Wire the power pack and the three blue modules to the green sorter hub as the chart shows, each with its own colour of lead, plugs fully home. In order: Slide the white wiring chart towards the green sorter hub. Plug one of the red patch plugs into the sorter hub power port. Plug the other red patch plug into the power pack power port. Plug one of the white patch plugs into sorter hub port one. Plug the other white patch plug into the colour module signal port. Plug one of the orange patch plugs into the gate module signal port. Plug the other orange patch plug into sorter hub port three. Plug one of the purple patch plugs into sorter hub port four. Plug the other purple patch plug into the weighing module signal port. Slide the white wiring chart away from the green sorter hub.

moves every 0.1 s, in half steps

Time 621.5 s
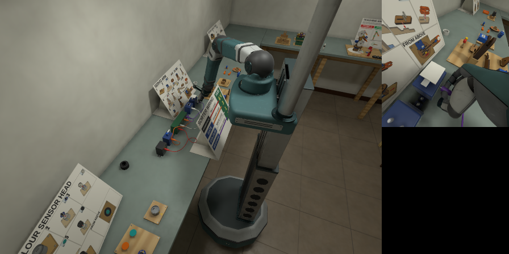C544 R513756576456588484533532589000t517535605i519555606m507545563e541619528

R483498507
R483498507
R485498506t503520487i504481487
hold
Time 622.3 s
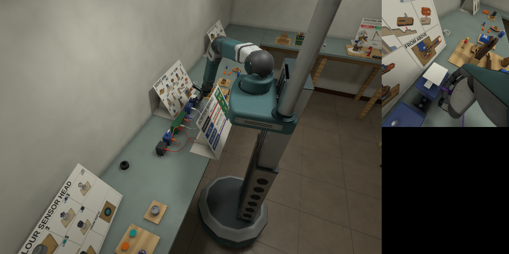C544 R512756577455588485533532589000t516536605i519556607m507545563e540619527

hold
hold
hold
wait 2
R502498499500500500500
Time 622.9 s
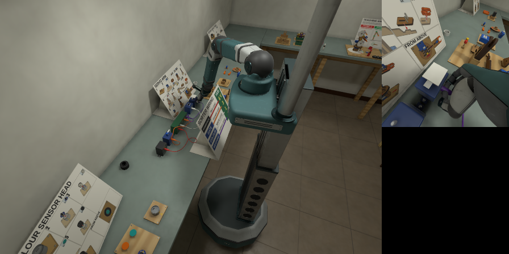C544 R512756577456588485533532589000t517536605i519556607m507545563e541619527

R503498498
R503500498
hold
hold
Rt501511494i502489494
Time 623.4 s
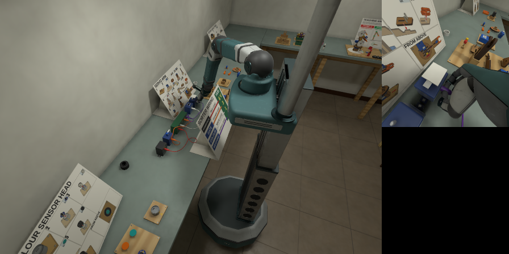C544 R512756577456588485533532589000t517536605i519556607m507545563e541619528

Rt499500500i500499500
R503500498t500498500i500502500
Rt500496500i500503499
Rt500492501i500508499m500499503
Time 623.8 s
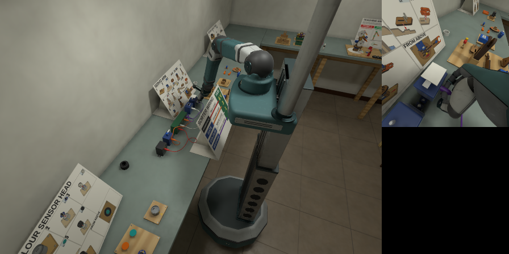C544 R513756577456588485533532589003t517533606i519558607m507545563e541619528

Rt500492502i499509500m500500506
Rt500497500i499506500m500500506
Ri499501500m500500506
R503492500500502500500t500502499m500499505
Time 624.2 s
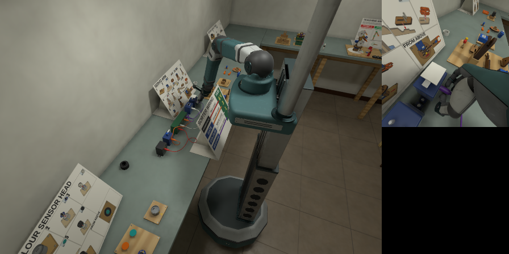C544 R513756577456588485533532589013t517527606i518566607m507544570e541619528

R511480502m500499504
R519468509497504500500
R521458519493506497500
R517456524490506497500
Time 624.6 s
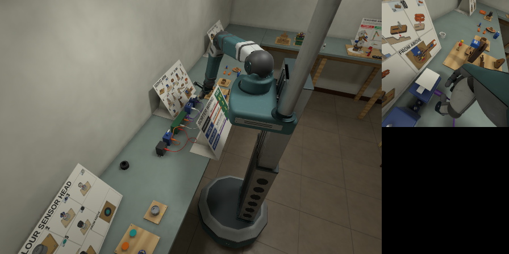C544 R516749579456588484536533587011t517528606i517565607m507543574e543613529

R513464522492504496500
R509476516493502497500
hold
R501498502500500500500
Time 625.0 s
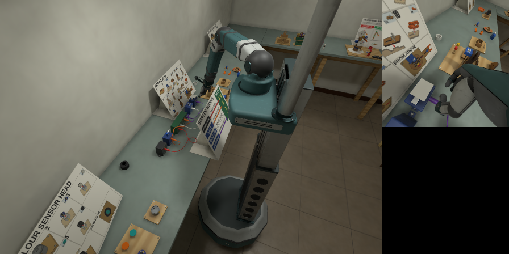C544 R518744582457588481538537585011t517528606i517565607m507543574e544608530

R500500500
hold
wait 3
R498488487499492496500t499494500i499506500
R497472472499480491500
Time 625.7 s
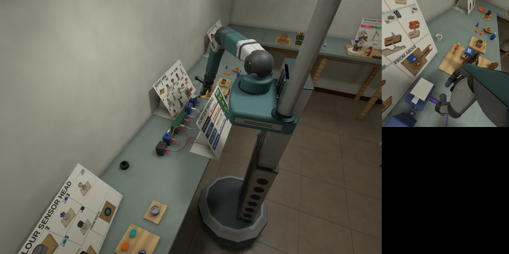C544 R518743581458589480536536586013t517527606i517567607m507543574e544607530

R495452455498468487500t500495500
R491438440497460485500
R490430431496454483500
R490428428494448482500
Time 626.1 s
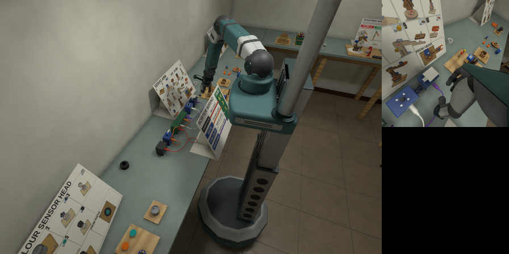C544 R518731569474592470515535593020t517522606i517571607m507543574e542591527

R488426425494444482500
R487426423494444482500
R487426423493444483500
R489426422493442483500
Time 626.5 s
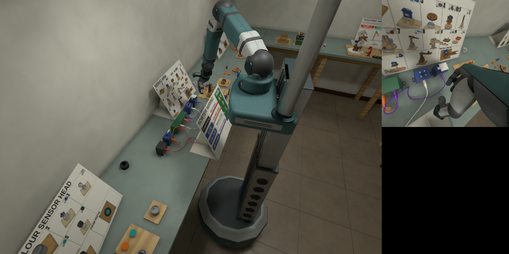C544 R517716553500592462482538591020t517522606i517571607m507543574e538574520

R489428419494440485500
R490430417495440486500
R494438413495438486500
R503446407496436488500
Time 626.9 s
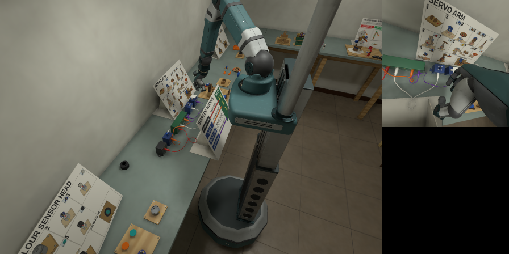C544 R517701536526590465449543574020t517522606i517571607m507543574e536558509

R508458401499434488500
R514468399500434490500
R518480401500440490500
R521490409500446493500
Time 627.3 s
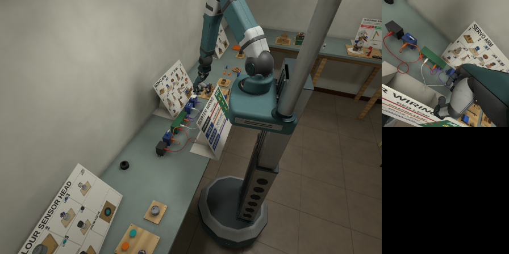C544 R521694516545588483424547544020t517522606i517571607m507543574e534548498

R517498431501458494500
R512500455500472497500
R505500477500486497500
hold
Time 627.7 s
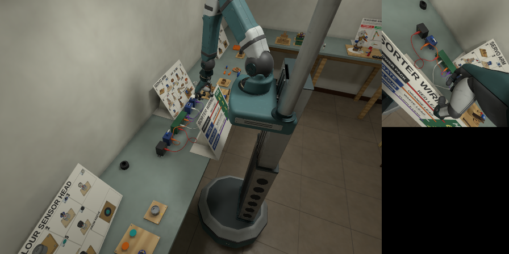C544 R524693506550587495417549527020t517522606i517571607m507543574e531546494

R499500498500500500500
hold
hold
R511516505500502500500
R521534509500504500500
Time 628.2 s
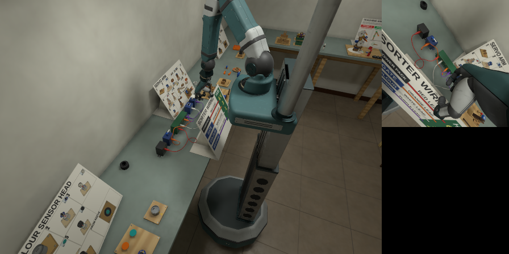C544 R525695506550587495417549527020t517522606i517571607m507543574e531547496

R527544510500506500500
R527544507500508500500
R524540503500506500500
R519530499500504500500
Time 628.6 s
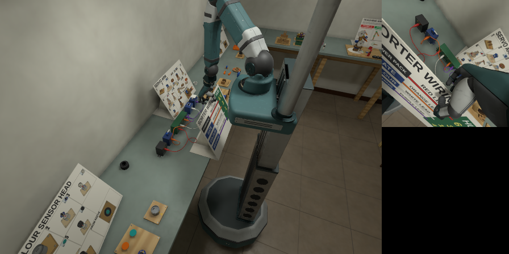C544 R530704507550586492419550531020t517522606i517571607m507543574e530556504

R512518499
hold
Rm499501501
hold
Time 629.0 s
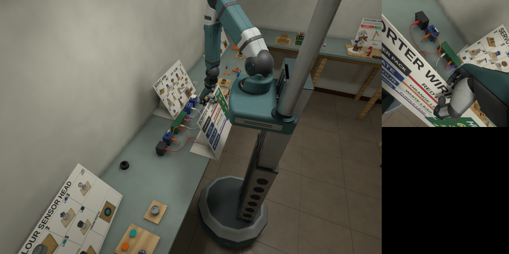C544 R531706507550586492419550532020t517522606i517571607m506544574e530558506

Rt500505500i500495500
R502500499500502500500
hold
Ri500495500
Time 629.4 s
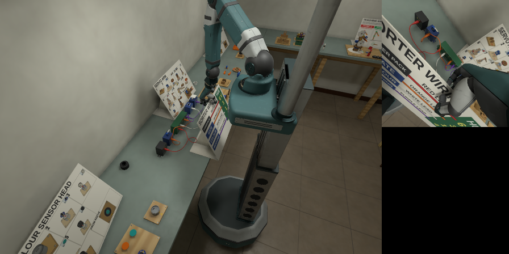C544 R532706507550586492419550532014t517527606i517567607m506544574e530558506

Rt500501500m501500500
Rt501502500i501495500
Rt501503500i501495500
Rt500503500i500495500
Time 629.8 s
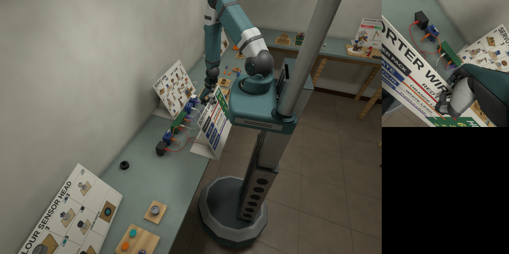C544 R532706507550586492419550532008t518529606i518561608m507544574e530558506

Rt500504500i500495500
Rt500498500i501495500
Ri501495500
Ri501495500
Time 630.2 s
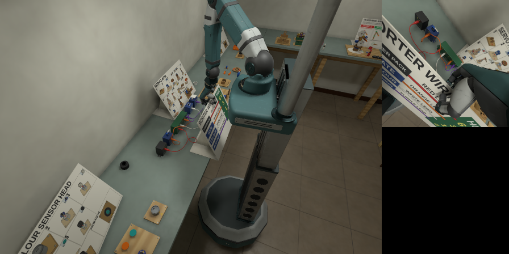C544 R531706507550586491419550532006t518528606i519555608m507544574e530558506

Ri500495500
Rt500506498i500496497m500499499
Rt501515494i502490492m500500497
Rt502522489i504484487m500500497
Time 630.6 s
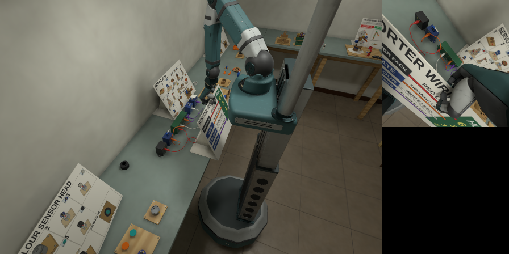C544 R532706507550586491419550532000t518533606i520548604m507546573e530558506

Rt503522488i504486490m500500497
R497500500t503523487i503485490m500500497
Rt503522486i504484489m500500497
Ri504484488m500500497
